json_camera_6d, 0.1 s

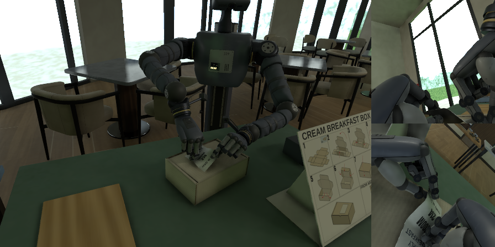R 26 108 772, -3 90 43, 50 39 -78, 0, tips 14 41 121, 24 48 125, 5 49 125, -10 42 60, -21 40 55. L 96 108 734, -71 65 -29, 4 44 90, 0, tips 16 -41 124, 21 -53 126, 6 -45 62, -10 -43 56, -22 -42 51. Base. Camera 1311, 3 -90 -44
{"right": {"position": [0.026, 0.108, 0.772], "rotation": [0.868, -0.193, 0.457, 0.495, 0.390, -0.777], "gripper": 0.000, "thumb": [0.014, 0.041, 0.121], "index": [0.024, 0.048, 0.125], "middle": [0.005, 0.049, 0.125], "ring": [-0.010, 0.042, 0.060], "little": [-0.021, 0.040, 0.055]}, "left": {"position": [0.096, 0.108, 0.734], "rotation": [-0.708, -0.622, 0.335, 0.036, 0.442, 0.896], "gripper": 0.000, "thumb": [0.016, -0.041, 0.124], "index": [0.021, -0.053, 0.126], "middle": [0.006, -0.045, 0.062], "ring": [-0.010, -0.043, 0.056], "little": [-0.022, -0.042, 0.051]}, "base": [0.000, 0.000, 0.000]}

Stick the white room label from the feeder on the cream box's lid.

{"right": {"position": [0.025, 0.115, 0.776], "rotation": [0.868, -0.192, 0.458, 0.495, 0.399, -0.772], "gripper": 0.000, "thumb": [0.014, 0.042, 0.121], "index": [0.025, 0.051, 0.126], "middle": [0.005, 0.050, 0.125], "ring": [-0.010, 0.041, 0.059], "little": [-0.021, 0.040, 0.055]}, "left": {"position": [0.097, 0.109, 0.733], "rotation": [-0.708, -0.622, 0.334, 0.036, 0.441, 0.897], "gripper": 0.000, "thumb": [0.017, -0.035, 0.124], "index": [0.021, -0.060, 0.126], "middle": [0.006, -0.045, 0.063], "ring": [-0.010, -0.042, 0.057], "little": [-0.022, -0.041, 0.052]}, "base": [0.000, 0.000, 0.000]}
